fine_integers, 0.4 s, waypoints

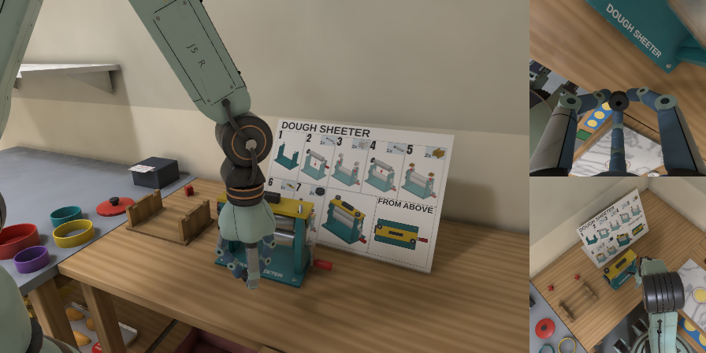R 254 -217 78, 0 0 -100, 11 -99 0, 25, tips 0 -19 146, 19 11 146, -18 10 146. Base. Camera -133 -422 448, 84 37 -39, 40 -92 -2
25364,-21702,7760,31365,1729,-13,2507,0,-1914,14618,1859,1145,14569,-1793,1021,14614,0,0,0

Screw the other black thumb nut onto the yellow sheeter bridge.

28377,-23801,15153,30726,5822,-92,1035,0,-1087,14232,866,483,14065,-750,386,14112,-3,1,0
